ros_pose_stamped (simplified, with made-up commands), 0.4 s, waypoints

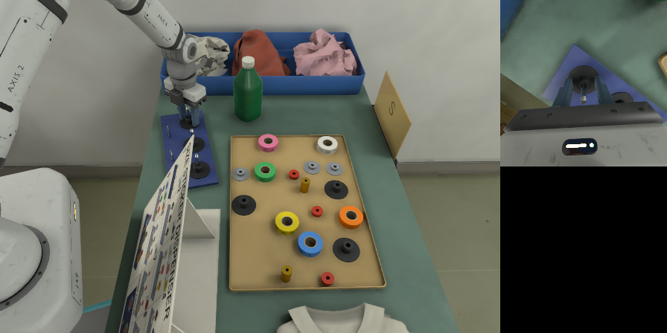R 466 412 28, -1 -1 -100, 58 -82 0, 39. Base. Camera 365 -398 720, 22 62 -75, 95 -32 1
pose: {position: {x: 0.4662, y: 0.4118, z: 0.0285}, orientation: {x: 0.953, y: 0.303, z: -0.004, w: 0.002}}
gripper: {position: 0.0389}
base: {forward: 0.0000, left: 0.0000, turn_left: 0.000}

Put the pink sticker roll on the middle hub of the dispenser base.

pose: {position: {x: 0.4726, y: 0.4071, z: 0.0874}, orientation: {x: 0.953, y: 0.303, z: -0.003, w: 0.001}}
base: {forward: -0.0002, left: 0.0000, turn_left: 0.000}
